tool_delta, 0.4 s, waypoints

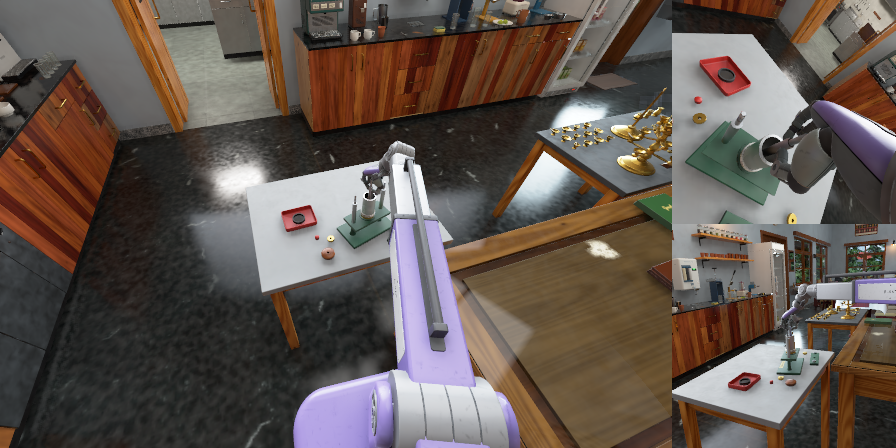R 132 705 774, 5 100 -8, -56 10 82, 0, tips 18 34 105, 19 60 105, 7 33 70, -8 29 65, -17 31 56. Base. Head -12 49. Camera 920, 0 75 66, 100 0 0

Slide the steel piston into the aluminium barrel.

R500500500500500500512t500489501i498508501m500502509r500499506l499500505 B500500500
